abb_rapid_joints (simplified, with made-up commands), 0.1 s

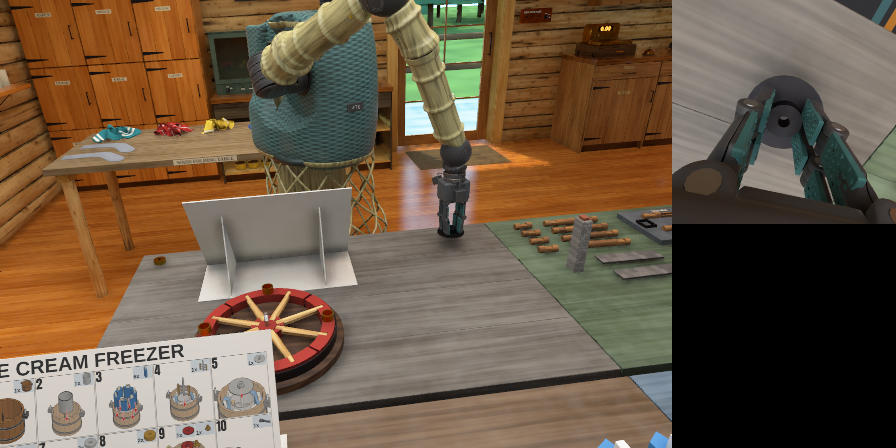R joints 118 -7 35 113 -73 -28 114, 548 102 63, 0 0 -100, 32 95 0, 30. Torso joints 745. Base. Camera 1483 -850 696, -78 46 -43, 53 85 -5
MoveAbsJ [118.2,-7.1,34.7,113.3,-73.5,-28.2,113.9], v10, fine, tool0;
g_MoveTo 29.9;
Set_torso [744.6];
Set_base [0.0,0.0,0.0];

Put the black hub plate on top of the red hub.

MoveAbsJ [120.0,-1.0,33.3,114.7,-72.2,-29.4,112.9], v400, fine, tool0;
g_MoveTo 26.3;
Set_torso [745.6];
Set_base [-0.1,0.0,0.0];
